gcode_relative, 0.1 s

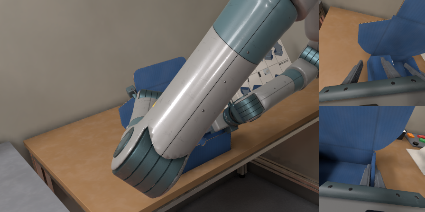R 519 -125 811, 77 -25 -58, -31 -95 0, 11. L 593 110 878, 53 -45 -72, -27 -89 36, 69. Base. Camera -94 857 1402, 59 -71 -38, -79 -60 -10

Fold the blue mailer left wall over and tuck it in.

T1 G91 G1 X0.0 Y0.0 Z0.0 A0.0 B0.0 C0.0 S10.6
T2 G91 G1 X-1.9 Y-3.5 Z-5.2 A-0.5 B-2.8 C0.9 S76.0
